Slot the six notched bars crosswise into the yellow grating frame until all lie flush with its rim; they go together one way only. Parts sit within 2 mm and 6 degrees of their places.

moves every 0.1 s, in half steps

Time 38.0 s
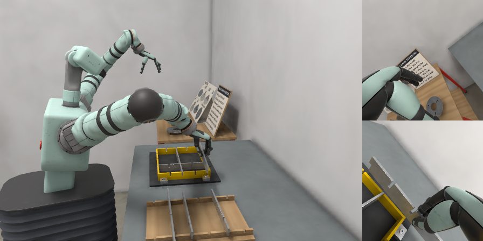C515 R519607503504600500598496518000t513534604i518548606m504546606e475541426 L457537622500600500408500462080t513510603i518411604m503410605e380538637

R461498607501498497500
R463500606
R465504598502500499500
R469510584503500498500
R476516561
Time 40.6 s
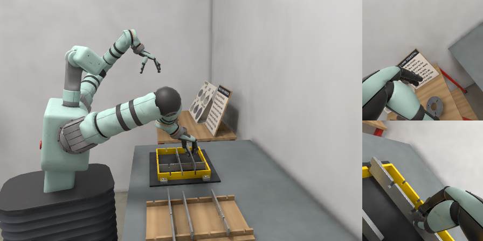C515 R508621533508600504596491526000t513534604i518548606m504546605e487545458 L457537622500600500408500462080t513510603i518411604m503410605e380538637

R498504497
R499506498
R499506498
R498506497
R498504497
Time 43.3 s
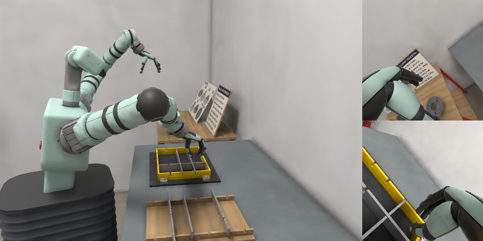C515 R513612507506600504597493524018t513524604i518555605m504555606e480542433 L457537622500600500408500462080t513510603i518411604m503410605e380538637

R525496371498504504500t499500500e440512391
R525498371498504504500
R526496372498504504500
R525498371496504505500
R524498372
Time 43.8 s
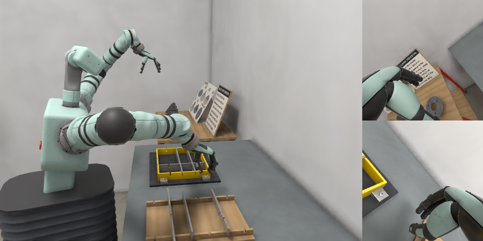C515 R521612471503600502598497522019t512524604i518555605m504555606e460549405 L457537622500600500408500462080t513510603i518411604m503410605e380538637

R525500373497504502500
R524502376498504504500
R522508389498502504500
R518514405497502502500
R513522432
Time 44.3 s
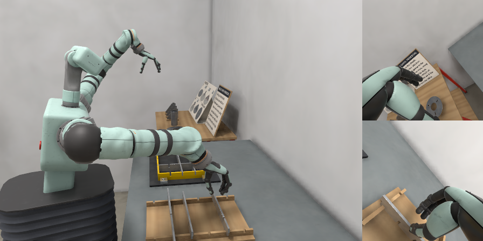C515 R527615441500600501598500520019t512524604i518555605m504555606e445556395 L457537622500600500408500462080t513510603i518411604m503410605e381538637

R508526458
R502520480
R499512494
R497504499
hold
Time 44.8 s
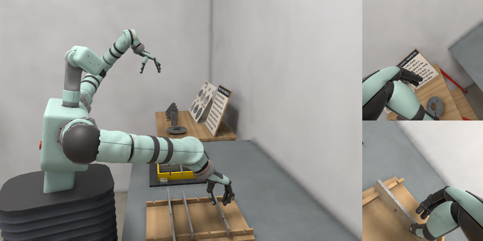C515 R528620437500600500598500520019t512524604i518555605m504555606e444556394 L457537622500600500408500462080t513510603i518411604m503410605e381538637

hold
R498508504
R497520507
R496522505
R497520502
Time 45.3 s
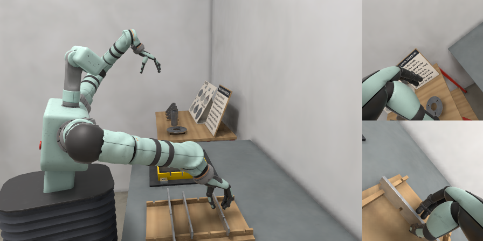C515 R528625437500600500598500520019t512524604i518555605m504555606e446556395 L457537622500600500408500462080t513510603i518411604m503410605e381538637

R496512500
hold
R497496499
hold
Rt501507500i500495500m500494499
Rt501509500m500495501
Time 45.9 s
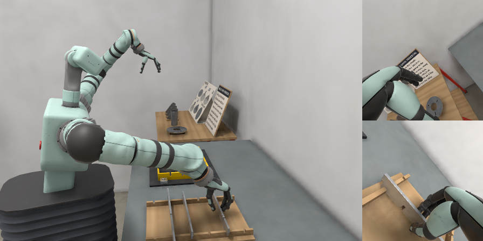C515 R528626437500600500598500520013t513527605i518553605m504552605e446556395 L457537622500600500408500462080t513510603i518411604m503410605e381538637

Rt501510499i500495500m500495500
Rt501508499i500495500m500494500
Ri500495499
Rt501507498i499494499
Rt500509497i499493498m500496498
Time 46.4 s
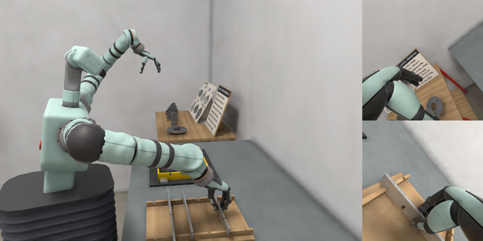C515 R528626437500600500598500520001t514533604i518548606m503547606e446556395 L457537622500600500408500462080t513510603i518411604m503410605e381538637

Rt500512495m500495497
Rt500513495i499492497
Rt501515494i500491496m500494496
Rt501516494i500490496m500493496
Rt501517493m501492496
hold
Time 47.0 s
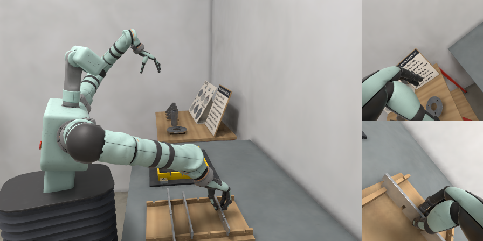C515 R528626437500600500598500520000t513534604i519547605m503546605e446556395 L457537622500600500408500462080t513510603i518411604m503410605e381538637

hold
R497490499500502500500
R497484499
R497472502
R497462502
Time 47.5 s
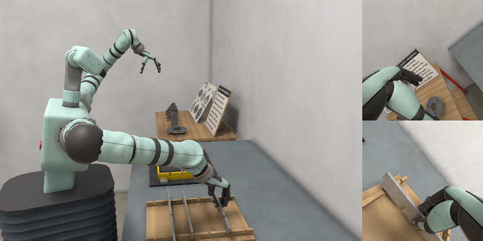C515 R527622437500600500598500519000t513534604i519547605m504547605e445556395 L457537622500600500408500462080t513510603i518411604m503410605e381538637

R496452505
R496446512
R489442537500502500500
R482440567498508501500
R475452594498524504500
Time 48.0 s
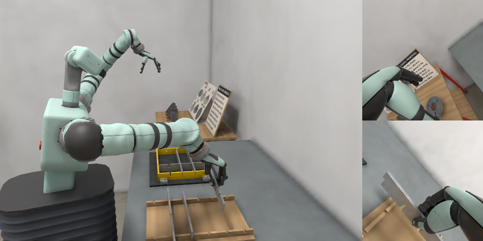C515 R525608448499600500599501513000t513534604i519547605m504547605e445555395 L457537622500600500408500462080t513510603i518411604m503410605e381538637

R472470610498540504500
R471484615497546502500e592462568
R469492616496548505500e600452594
R469494616496550505500
R469496616495552503500
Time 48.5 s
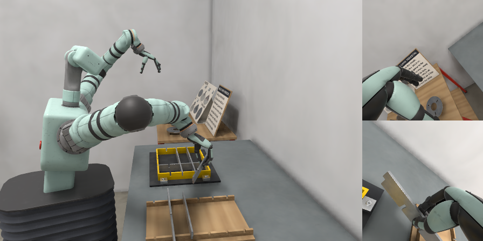C515 R517606480495600498594504467000t513534604i519547605m504547605e469544416 L457537622500600500408500462080t513510603i518411604m503410605e380538637

R469496616495552503500
R468496614493550504500
R469496616492548502500
R469496616494550501500
R468494614494550501500
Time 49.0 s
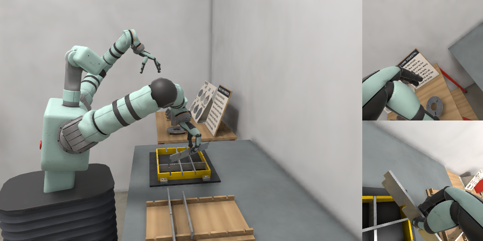C515 R509606513490599495567503426000t513534604i519547605m504547605e484539458 L457537622500600500408500462080t513510603i518411604m503410605e380538637

R468496614492548502500
R470498613492548502500
R471500611494548501500
R473508602494544501500
R475514592493536500500
